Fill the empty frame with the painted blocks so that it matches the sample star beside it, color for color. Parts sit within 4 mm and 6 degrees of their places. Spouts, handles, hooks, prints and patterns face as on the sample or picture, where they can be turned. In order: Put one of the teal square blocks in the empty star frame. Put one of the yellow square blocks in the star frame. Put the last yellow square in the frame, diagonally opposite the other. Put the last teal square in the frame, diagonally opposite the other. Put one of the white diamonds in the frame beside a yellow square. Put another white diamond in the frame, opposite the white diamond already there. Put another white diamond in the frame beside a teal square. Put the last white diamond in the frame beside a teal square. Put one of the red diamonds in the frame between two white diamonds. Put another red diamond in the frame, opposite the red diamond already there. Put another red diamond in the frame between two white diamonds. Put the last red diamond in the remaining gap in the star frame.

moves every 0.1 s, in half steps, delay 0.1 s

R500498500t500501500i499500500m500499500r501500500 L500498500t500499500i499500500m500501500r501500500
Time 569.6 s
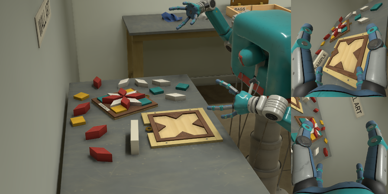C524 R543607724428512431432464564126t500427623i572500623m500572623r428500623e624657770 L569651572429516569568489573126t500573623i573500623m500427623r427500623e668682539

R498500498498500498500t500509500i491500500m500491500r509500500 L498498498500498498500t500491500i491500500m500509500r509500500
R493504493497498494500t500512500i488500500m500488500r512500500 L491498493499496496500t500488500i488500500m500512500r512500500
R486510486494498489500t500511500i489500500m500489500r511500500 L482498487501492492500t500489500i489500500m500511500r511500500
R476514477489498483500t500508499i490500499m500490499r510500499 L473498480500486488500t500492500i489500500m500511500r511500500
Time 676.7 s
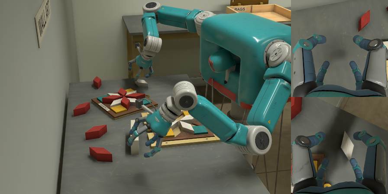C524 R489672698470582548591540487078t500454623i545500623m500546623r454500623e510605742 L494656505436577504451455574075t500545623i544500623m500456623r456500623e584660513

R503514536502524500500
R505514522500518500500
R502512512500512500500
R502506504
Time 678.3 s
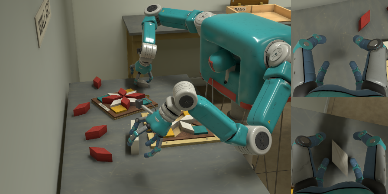C524 R490681704479582553587540472077t500455623i545500623m500545623r455500623e510610742 L494656505436577504451455574075t500545623i544500623m500456623r456500623e584660513

hold
hold
Rm500488500r512500500
hold
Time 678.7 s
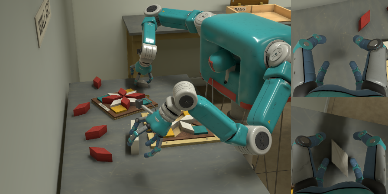C524 R490681704479582553587540472076t500455623i545500623m500545623r455500623e510610742 L494656505436577504451455574075t500545623i544500623m500456623r456500623e584660513

hold
hold
Rr503500500
Rm500496499r504500499
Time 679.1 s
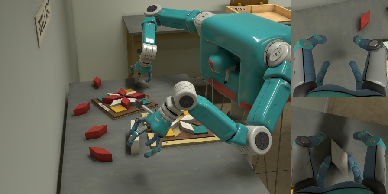C524 R490681704479582553587540472066t500455623i545500623m500535624r465500623e510610742 L494656505436577504451455574075t500545623i544500623m500456623r456500623e584660513

Rm500495499r505500499
Rm500493499r506500499
Rr506500499
Rm500493498r507500498
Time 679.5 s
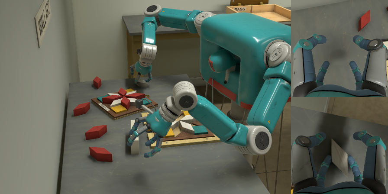C524 R490681704479582553587540472065t500455623i545500623m500533623r466500623e510610742 L494656505436577504451455574075t500545623i544500623m500456623r456500623e584660513

hold
hold
R500490500498496500500
R500480498500492500500
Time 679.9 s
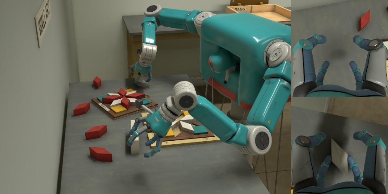C524 R490681704479582553587540472065t500455623i545500623m500533623r467500623e510609743 L494656505436577504451455574075t500545623i544500623m500456623r456500623e584660513

R500470494500484500500
R498466488500478500500
R495464476500470500500
R491464466500466500500
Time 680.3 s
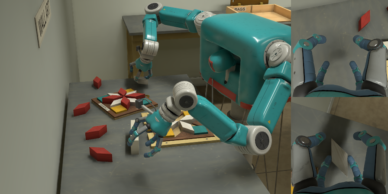C524 R489675702472582550590540484065t500455623i545500623m500533623r467500623e511606743 L494656505436577504451455574075t500545623i544500623m500456623r456500623e584660513

R491468456500464500500
R490474452500462500500e485490480
R490478448500462500500e483492481
R492482448500462500500e483494475
